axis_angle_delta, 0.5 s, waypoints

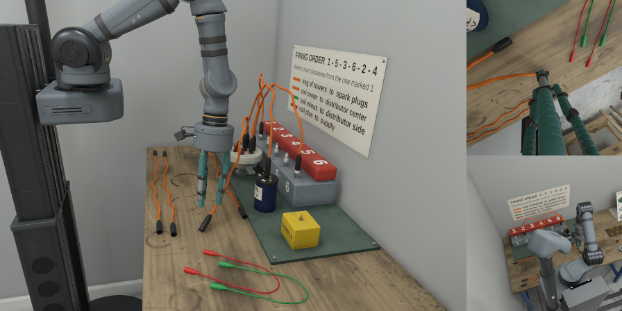R 352 -259 92, -11 -10 -99, 21 -98 8, 43. Base. Camera 174 -991 515, 29 88 -37, 95 -31 3

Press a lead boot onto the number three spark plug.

position: -1.3 -1.2 -6.5; rotation: -0.66 0.75 -0.02 6.6; gripper: 3.4
base: 0.0 0.0 0.0
